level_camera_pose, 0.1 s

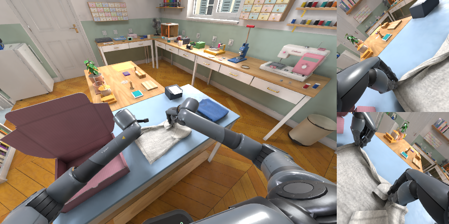R 17 535 481, -3 100 2, -64 -4 76, 0, tips 16 39 124, 24 50 125, 6 51 126, -13 48 121. L -207 538 428, -3 100 -1, 32 0 -95, 0, tips 16 -41 124, 24 -53 125, 6 -51 126, -13 -47 121. Base. Head -14 43. Camera 579, 0 68 73, 100 0 0
R504634370497600502436496576000t500500500i500500500m500500500r500500500 L448635357497600499532500405000t500500500i500500500m500500500r500500500 B500500500 E500500

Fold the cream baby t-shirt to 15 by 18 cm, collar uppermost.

R504633370497600502436497576000t503524490i499486494m500492495 L448634357497600498532499405000t505472487i499517493m500511494r500499500 E501500
